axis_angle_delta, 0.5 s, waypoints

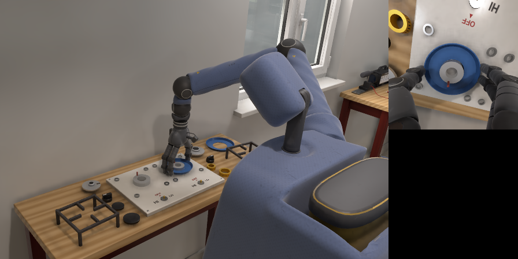R 748 -253 24, 1 0 -100, -26 97 0, 121, tips 0 -75 177, 15 68 178, -15 69 178. Base. Camera -396 716 871, 67 -62 -41, -66 -75 6

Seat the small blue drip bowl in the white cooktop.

position: 0.1 -0.1 -0.2; rotation: 0.54 -0.84 -0.05 0.1; gripper: 10.8; thumb: 0.0 0.1 0.0; index: 0.0 -0.1 0.0; middle: 0.0 -0.2 0.0
base: 0.0 0.0 0.0
